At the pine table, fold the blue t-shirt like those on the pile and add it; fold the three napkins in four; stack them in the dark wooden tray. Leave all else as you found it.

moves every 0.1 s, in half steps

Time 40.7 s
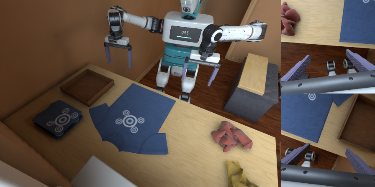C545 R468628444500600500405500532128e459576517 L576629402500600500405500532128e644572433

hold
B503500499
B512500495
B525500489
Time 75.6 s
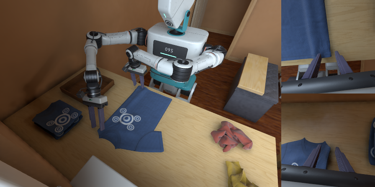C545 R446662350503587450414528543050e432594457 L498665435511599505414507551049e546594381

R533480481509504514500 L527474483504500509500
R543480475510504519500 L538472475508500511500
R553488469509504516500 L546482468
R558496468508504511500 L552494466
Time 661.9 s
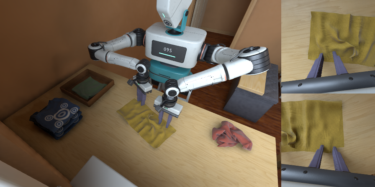C545 R501670401496600497446500584032e438602439 L533670360498600497417500555033e601569361

hold
R500506500502500501492 L500506500500500500490
hold
hold
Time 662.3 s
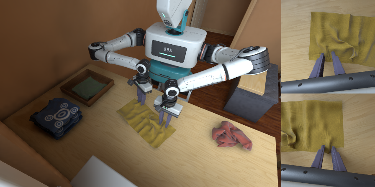C545 R501670401496600497446500584024e438602438 L533670360498600496417500555023e601569361

hold
hold
hold
R497506501500500500490 L500506500502500501490
L500506500502500501490
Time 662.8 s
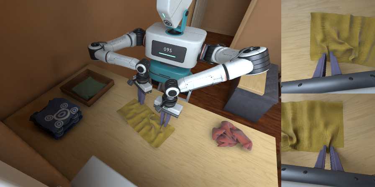C545 R501670400496600496446501584014e438602439 L533670360498600497417500555014e601569361

R499506502502500501500
hold
R499506502502500501493 L502506501500500500493
R499506502502500501493 L502506501500500500493
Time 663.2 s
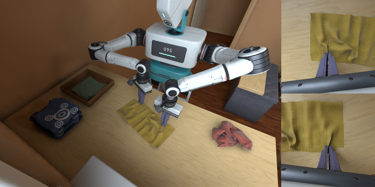C545 R501670400496600497446500584005e438602439 L533670360498600497417500555004e601569361

R499506502502500501495 L500506500500500500495
hold
hold
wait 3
R495496502500498500500 L503496499500504500500
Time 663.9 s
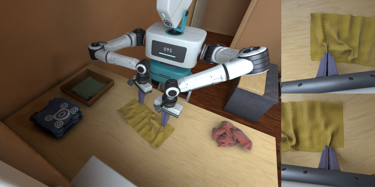C545 R501670401496600497446500584002e438602438 L533670360498600497417500556002e601569361

R489482499499494502500 L504482497500508500500
R483462493498492504500 L502462492499514502500
R478448490498490504500 L502448488496516503500
R474444484498488504500 L499444481496514503500
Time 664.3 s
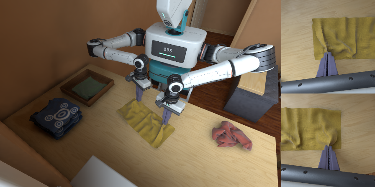C545 R497661399494600495440500580002e437598440 L533661358496600495423500564002e605567362

R472446480498488504500 L493448476496510503500e513482509
R469450477498490504500 L487450468496506503500e504484509
R466454475497490505500 L484452466496506503500e501488507
R463456471497490505500 L480456465496506503500
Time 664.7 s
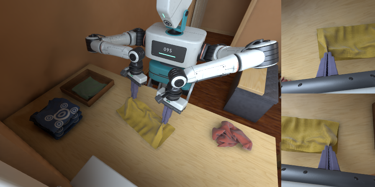C545 R490650394492599493434500575002e436592443 L530650351494600493427500568002e607564364

R462458469495492504500 L477458463496506503500
R463460467495496504500 L472460463495506504500
R461462468497498505500 L467462464495504504500
R460466465498498504500 L463468462496504503500
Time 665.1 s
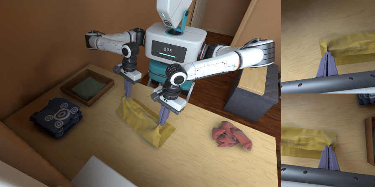C545 R481641386489599490431500573002e435588444 L524641343491599491429500571002e604563364

R457474461496498503500 L457476461496504503500
R455490460496498503500 L456490459498502504500
R457506461 L457506461498502504500e458512498
R473520474 L471518473
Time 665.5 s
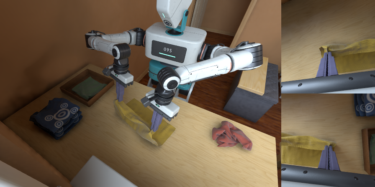C545 R472640378488599489431500572002e436588444 L515640334489599490431500572002e595566364

R493524492500500500500 L491522491501500498500
R518518517501500498500 L518518517502500496500
R538512536504500497500 L538514536502500496500
R545514542504500497500 L546514541502500496500
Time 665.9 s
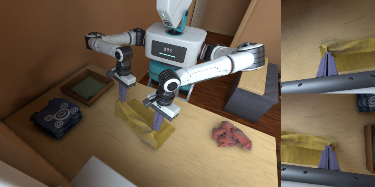C545 R477644382489599490431500572002e435590444 L520644339491599491431500572002e596566363

R544524541505500496500 L546522541505500496500
R541534538 L540534540
R538538536505500496500 L536538535504500497500e525500500
R535542532505498496500 L535542532505500496500
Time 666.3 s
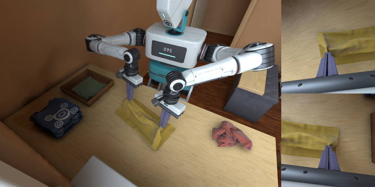C545 R486651391492599493431500572002e435593444 L528651347493600493430500572002e604566363

R530546529505498496500 L531546528505500496500
R524544522503500495500 L524546522505500496500
R517538516 L518538517
R510528510501500498500 L511528513501502498500
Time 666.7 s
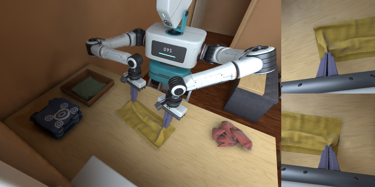C545 R491660395495600495431500572002e434598444 L533660352496600496430500572002e607568362

R508518506 L508518506501502498500
R504510505 L504510502
hold
R498500499501500498500
